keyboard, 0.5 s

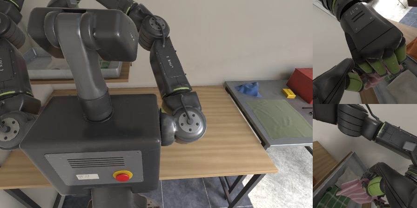R -373 212 719, -16 93 33, -99 -13 -11, 0, tips 15 47 121, 22 60 125, 4 59 124, -12 56 122, -27 57 109. L -383 207 816, -16 96 25, -99 -14 -10, 0, tips 17 -47 121, 21 -61 125, 4 -60 125, -13 -55 122, -27 -57 110. Base. Camera 777, 1 65 76, 100 -1 0

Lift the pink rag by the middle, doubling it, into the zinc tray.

R> a2 f1 w1 L> a1 f1 w1
